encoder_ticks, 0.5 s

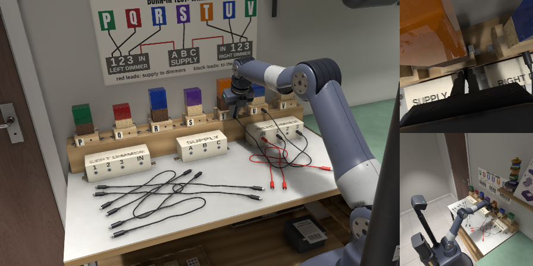R joints -5 48 43 -3 63 6, 742 51 133, 43 0 -90, 0 -100 0, 11. Torso joints 377. Base. Camera -345 546 621, 86 -28 -43, -33 -94 -5
1992,2599,2541,2019,2765,2115,11,377,0,0,2048

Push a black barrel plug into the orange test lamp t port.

1991,2597,2543,2016,2766,2121,22,377,0,0,2048
